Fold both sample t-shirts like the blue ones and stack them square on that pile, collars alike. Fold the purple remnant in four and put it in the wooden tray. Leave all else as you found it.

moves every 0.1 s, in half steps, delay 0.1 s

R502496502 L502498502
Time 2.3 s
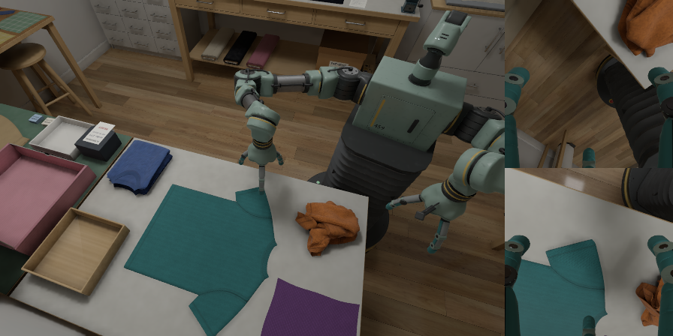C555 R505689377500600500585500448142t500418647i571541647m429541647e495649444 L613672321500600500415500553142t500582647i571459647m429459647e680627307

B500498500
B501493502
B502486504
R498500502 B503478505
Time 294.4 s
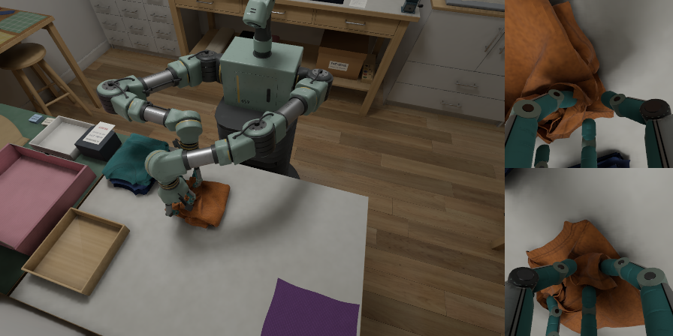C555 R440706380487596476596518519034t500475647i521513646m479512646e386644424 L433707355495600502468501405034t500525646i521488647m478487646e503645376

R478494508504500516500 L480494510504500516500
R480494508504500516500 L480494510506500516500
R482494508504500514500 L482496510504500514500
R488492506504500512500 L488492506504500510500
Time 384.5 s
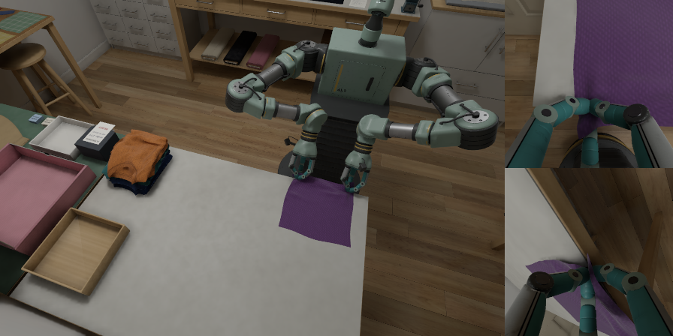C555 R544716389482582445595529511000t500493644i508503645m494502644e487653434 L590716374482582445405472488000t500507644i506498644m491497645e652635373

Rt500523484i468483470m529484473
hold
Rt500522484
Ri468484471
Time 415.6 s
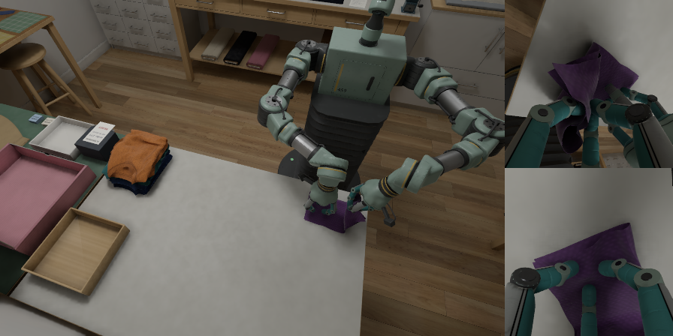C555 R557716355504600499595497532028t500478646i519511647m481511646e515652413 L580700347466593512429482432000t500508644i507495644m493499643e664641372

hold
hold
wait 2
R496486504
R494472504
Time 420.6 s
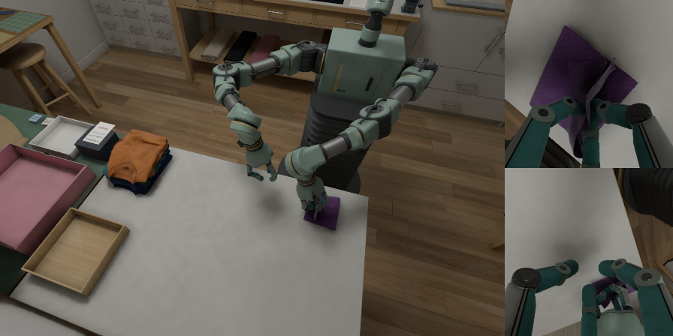C555 R511693375530595490594473521028t500477647i519511647m481511646e476646449 L553712355534593489428518433000t500508644i506495643m493500643e596649395

hold
hold
L504498504
Lt500479485i473517476m527512477
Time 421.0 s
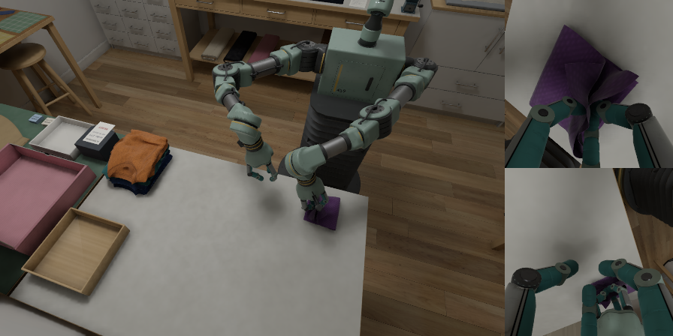C555 R511693375530595490594473521028t500477647i519511647m481511646e476646449 L553712355534593489428518433000t500508644i506495643m493500643e596649395

L504498506500500502500t500484490i479513484m521508485
Lt500498498i495504496m505499497
L504496504t500507502i507497502m494493503
Lt500510503i509496503m491491504
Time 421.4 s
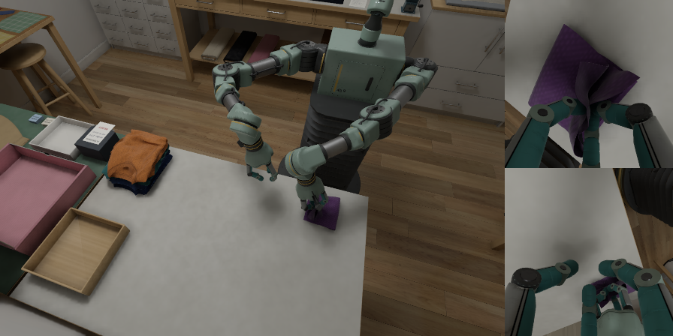C555 R511693375530595490594473521028t500477647i519511647m481511646e476646449 L553713355534594489428518433001t500509644i507495644m492500643e596649395

Lt500512503i512494504m489489504
L504498506t500507501i507496502m493494502
L504498506500500502500t500505500i505497500m495497500
hold
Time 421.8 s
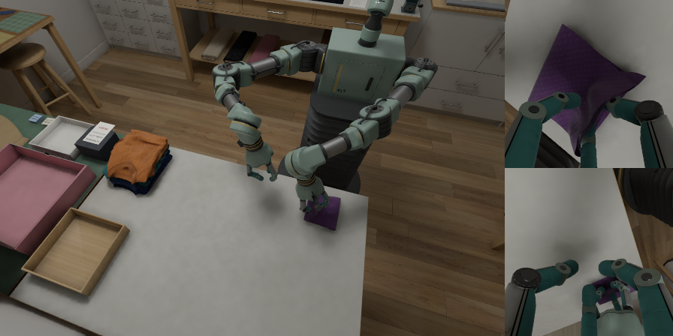C555 R511693375530595490594473521028t500477647i519511647m481511646e476646449 L553712355534594489428518433025t500521647i517490647m482489647e595649396

Lt500504500i504498500m496498500
L502496504500500502500t500504500i504498500
L494492506502500506500
L484486510504500512500t500502500i502499500m498499500
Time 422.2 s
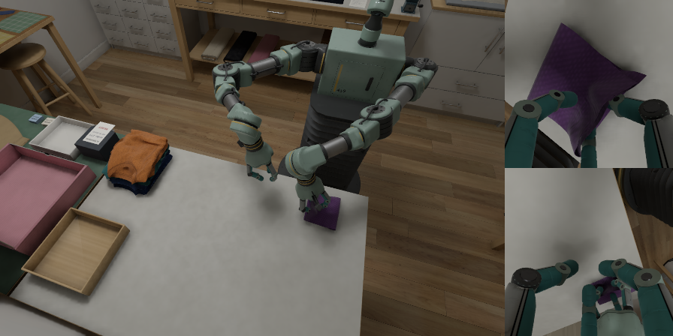C555 R511693375530595490594473521028t500477647i519511647m481511646e476646449 L552712355532594489428517433034t500525647i521488646m479488647e596649395

L480480512506500518500
L480474512506500520500t500501500i501499500
L488468510506500522500m499499500
L496462508508500524500
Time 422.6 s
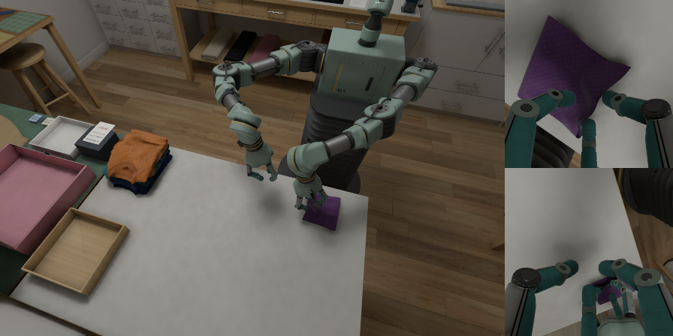C555 R511693375530595490594473521028t500477647i519511647m481511646e476646449 L548709357523597492426512433037t500527647i523487646m477487647e597647394

L506450502508500524500
L514440500508500522500
L522434498506500522500
L528436497508500522500
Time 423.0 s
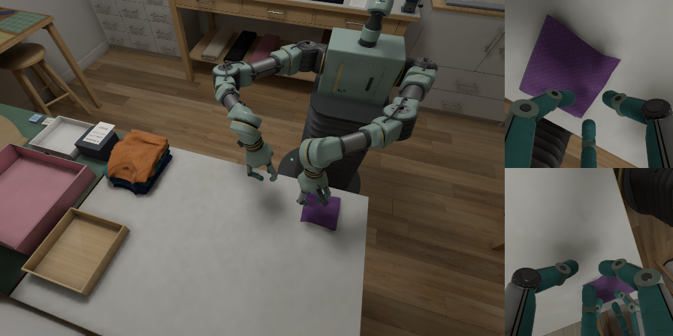C555 R511693375530595490594473521028t500477647i519511647m481511646e476646449 L548701357509600497425505434038t500527647i523486646m477486647e607641387

L532446493506498520500
L536456491506500518500
L542464489504500514500
L548468487504500514500
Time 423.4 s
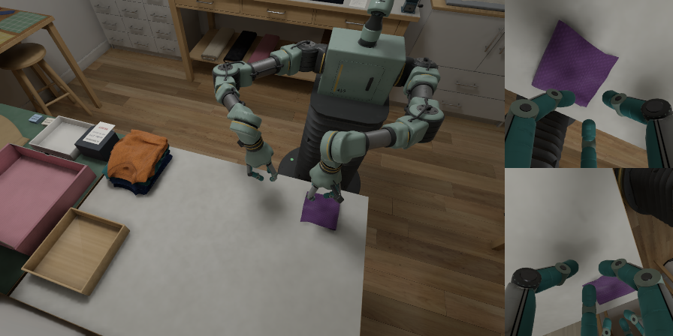C555 R511693375530595490594473521028t500477647i519511647m481511646e476646449 L553692356497600501425498434038t500527647i523486646m477486647e619637381

L554474487504500512500e568506475
L558476485506500512500
L562482485506500512500
L564482483504500512500
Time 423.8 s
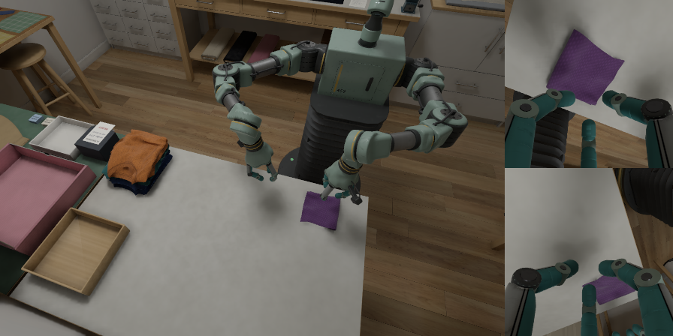C555 R511693375530595490594473521028t500477647i519511647m481511646e476646449 L560688353490599503425495434038t500527647i523486646m477486647e632636376

L562486485504500510500
L560490485504500510500
L554494485502500508500
L548496487502500508500
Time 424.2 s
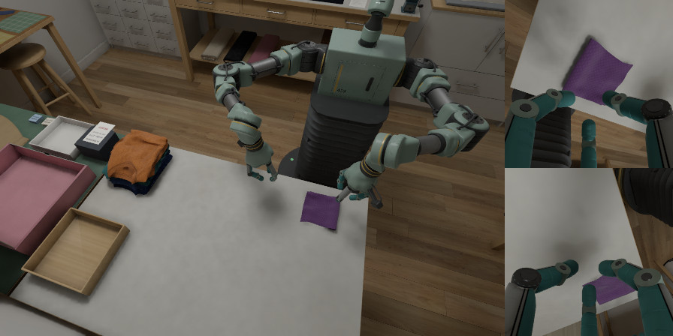C555 R511693375530595490594473521028t500477647i519511647m481511646e476646449 L572685350483598506426491433038t500527647i523486646m477486647e645637373

L534496491
hold
hold
hold
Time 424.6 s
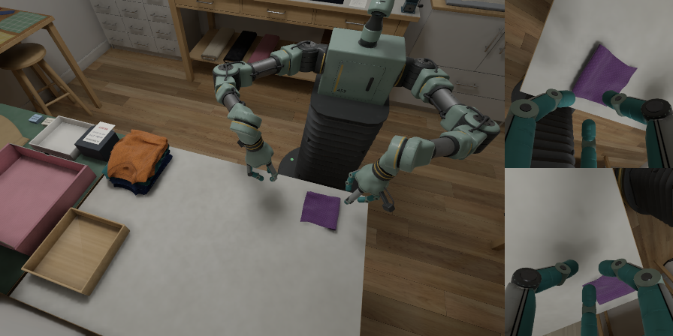C555 R511693375530595490594473521028t500477647i519511647m481511646e476646449 L577685348480598507426490433038t500527647i523486646m477486647e653638372

hold
hold
L504498502
L506498502
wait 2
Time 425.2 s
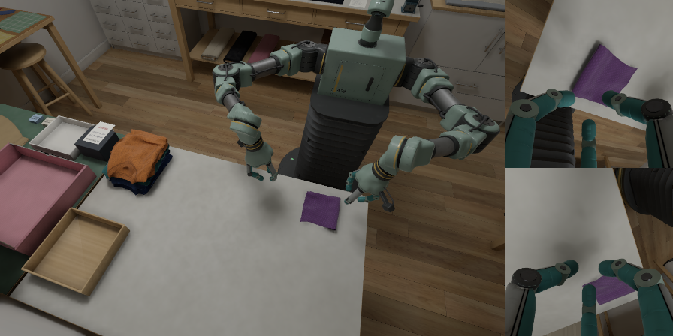C555 R511693375530595490594473521028t500477647i519511647m481511646e476646449 L577685348480598507426490433038t500527647i523486646m477486647e653638372

hold
R512498496500500502500 L518494502498502500500
R524500490502500506500 L536492501496504500500
R534502483502500508500 L554488501494504498500
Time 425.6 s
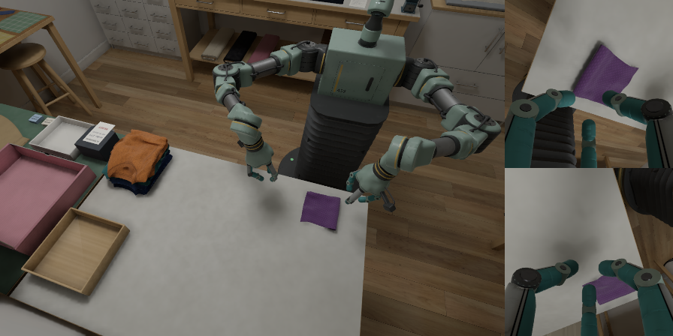C555 R511693375529595490594473521028t500477647i519511647m481511646e476646449 L578685348481598506426489434038t500527647i523486646m477486647e654638372

R542502481502500508500 L562486501494506498500
R544504479502500508500 L568484503492506498500
R546504477502500508500 L570484507492508498500
R548506475504500510500 L574484511490508498500
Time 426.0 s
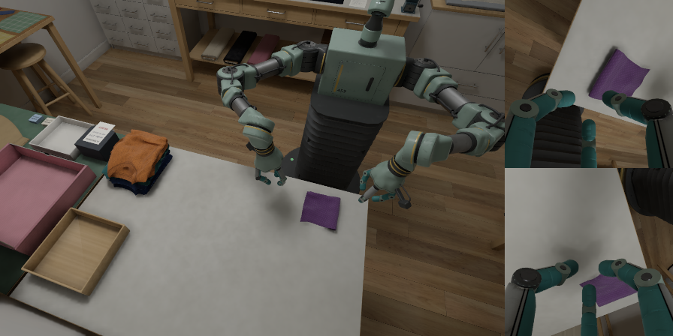C555 R518694371524597492595478521028t500477647i519511647m481511646e480645443 L589683348482598502423487437038t500527647i523486646m477486647e663636372

R552508475504500510500 L578484514490508496500
R555510473504500512500 L580482516490508496500
R557510473502500512500 L582482520490508496500
R557512473502500512500 L581484524490508496500
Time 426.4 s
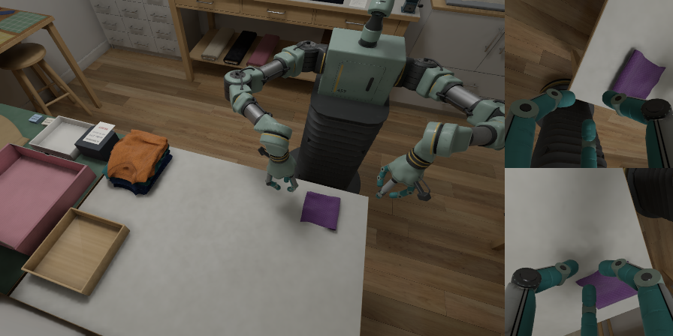C555 R527696366518598494596483520028t500477647i519511647m481511646e487644435 L603680350484599497420485442038t500527647i523486646m477486647e677634375

R557514473502500510500 L581484526490510496500
R559514473502500510500 L577486528490510496500
R563516471504500510500 L575486531490510496500
R567516471504500510500 L571488535490508494500
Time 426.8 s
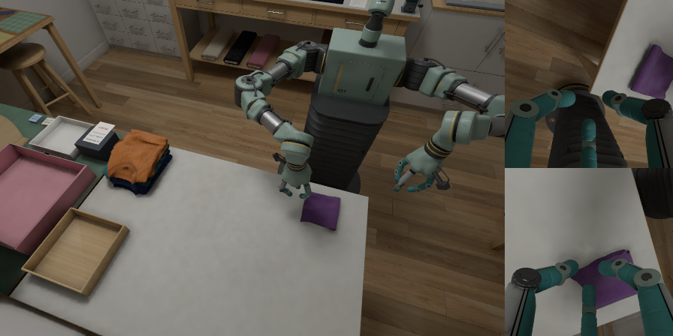C555 R537699361512599496597489520028t500477647i519511647m481511646e495643427 L617678354485598491417483448038t500527647i523486646m477486647e690633379

R569516469502500510500 L569488539490506492500
R569518471502500508500 L565488543490506490500
R565520473502500508500 L559490545492506490500
R556522477502500508500 L553490543492506492500
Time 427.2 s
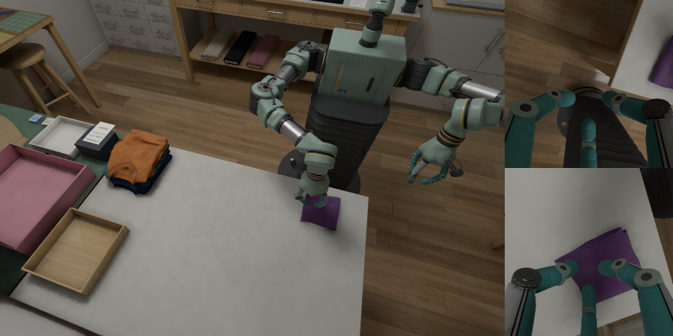C555 R549703355506600499598495520028t500477647i519511647m481511646e508643418 L629676361489598485414483452038t500527647i523486646m477486647e702631385

R546522481500500508500 L547492541492506494500
R532524487500500506500 L541492539494504494500
R522526494500500506500 L535494535494504494500
R510530498 L520494524
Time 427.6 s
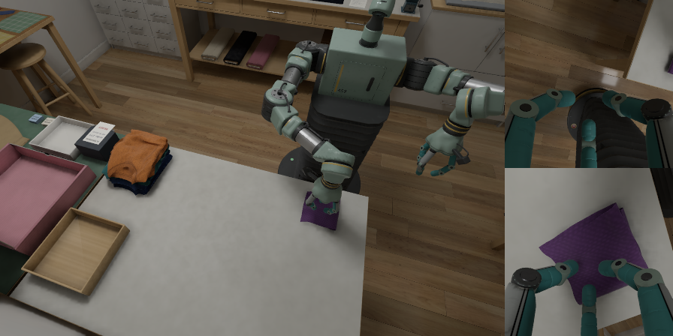C555 R557707351501600500598499520028t500477647i519511647m481511646e518645412 L638675368492598481412484456038t500527647i523486646m477486647e710631390

R506534500
R502536502500500500500
R500534502 L498498502
R498522502
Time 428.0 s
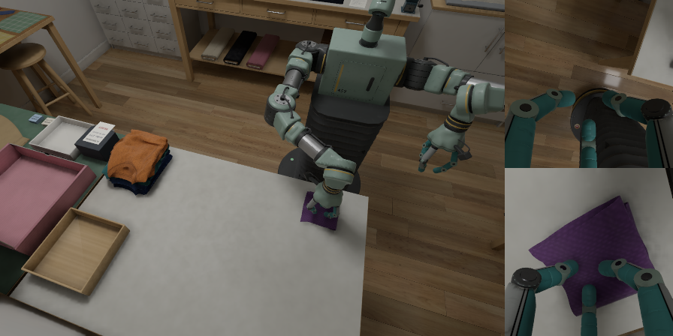C555 R558714351500600500598500520028t500477647i519511647m481511646e520649411 L640675369493598480411485457038t500527647i523486646m477486647e712630392

R500508504
R502500510
R504498516
R504498522t500501499
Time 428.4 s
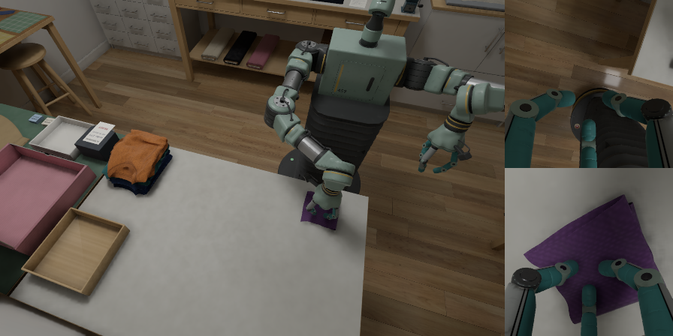C555 R559716351500600500598500520028t500477647i519511647m481511646e520651411 L640675369493598480411485457038t500527647i523486646m477486647e712630392

R507498526e490494504
R507498530e488492506 Le496508494
R509498532i501500500
R509498534
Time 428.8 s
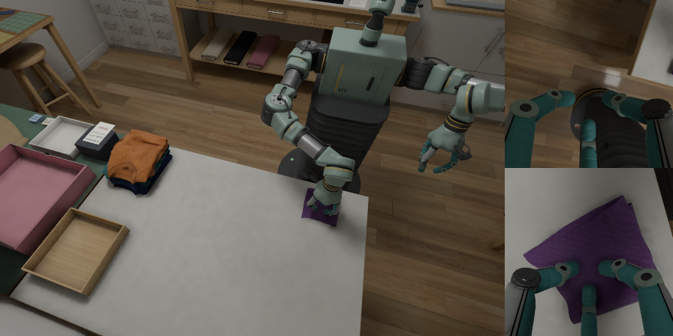C555 R560716356500600500598500520027t500478646i519511646m481511646e518649412 L640675369493598480411485457038t500527647i523486646m477486647e712630392

R511496536
R509498536t500500501
R511498536
R511498534
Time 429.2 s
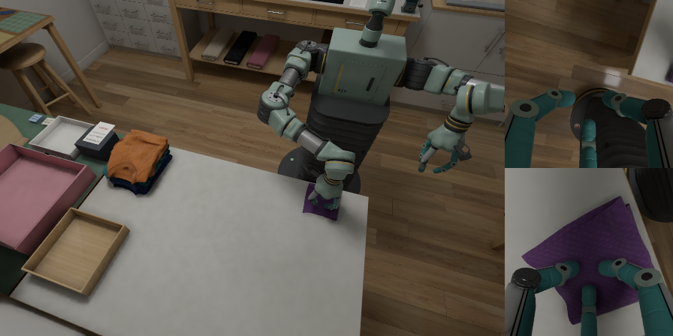C555 R562716361500600500598500520027t500478647i519511646m481511646e515648413 L640675369493598480411485457038t500527647i523486646m477486647e712631392

R511498534
R509498532
R507498530
R507498526t500499499
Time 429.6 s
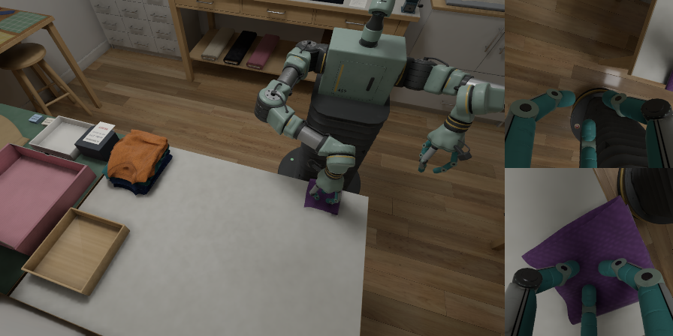C555 R564716367500600500598500520027t500479647i519511646m481511646e513647415 L640675369493598480411485457038t500527647i523486646m477486647e712631392

R506498522
hold
hold
Ri499500500m501499500
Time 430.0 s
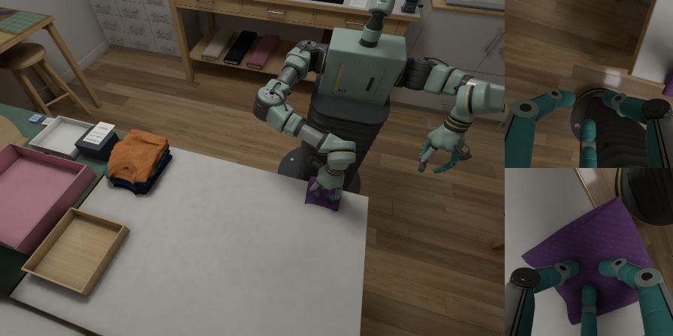C555 R565716370500600500598500520028t500478646i519511646m481511646e511646415 L640675369493598480411485457038t500527647i523486646m477486647e712631391

Rt500503499i495497498m505497498
Rt500507498i491495496m509495496
Rt500508497i490494495m510494495
Rt500505498i494497497m506496497
R498498502t500494503i508505504m492504504 L496496504
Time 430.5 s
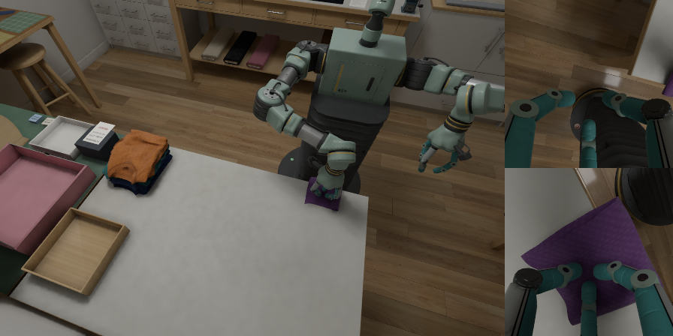C555 R565716370500600500598500520012t500484644i511506643m489507643e511646415 L640675369493598480411485457038t500527647i523486646m477486647e712631391

R496498502
L496496504
Ri503502501
Rm498502500
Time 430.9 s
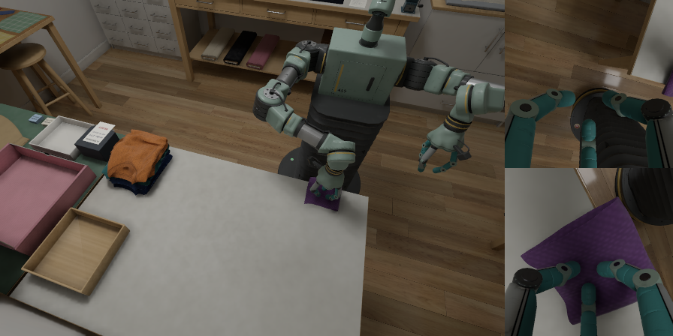C555 R564716370500600500598500520025t500479646i518510646m483510646e511646415 L640675370493598480411485457038t500527647i523486646m477486647e712631391

Ri502501500
Rm498501500
R500494502t500497500i503501501
R500486502
R500478504t500496500m498501500
R500472504t500499500m499501500
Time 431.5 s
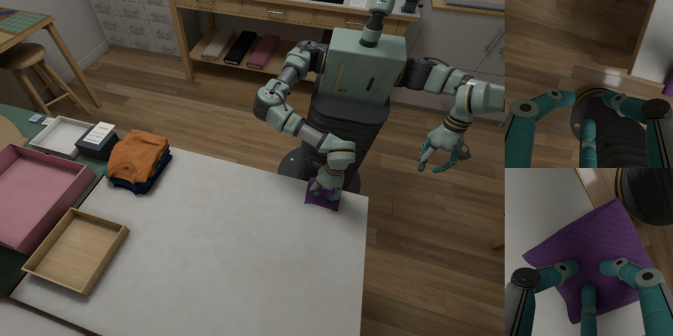C555 R564715370500600500598500520030t500477647i520512647m480511646e511646415 L640675370493598480411485457038t500527647i523486646m477486647e712631391

R500472506t500499500i501501499m498501500
R500474504
R500478508496500500500t500497500i503502500m497502500
R500482510492500502500
